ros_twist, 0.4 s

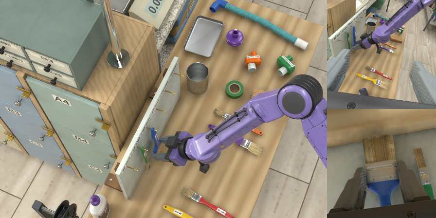R 638 -258 92, 70 0 -71, -1 100 0, 49. L 444 105 437, 17 -92 -36, -98 -20 4, 94. Camera 299 275 1682, 22 -37 -90, -91 -41 -5

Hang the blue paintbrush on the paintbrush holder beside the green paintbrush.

right_twist: {linear: {x: 0.005, y: 0.000, z: -0.003}, angular: {x: 0.00, y: -0.01, z: 0.00}}
right_gripper: {position: 0.064}
left_twist: {linear: {x: 0.000, y: 0.000, z: 0.000}, angular: {x: 0.00, y: 0.00, z: 0.00}}
left_gripper: {position: 0.094}
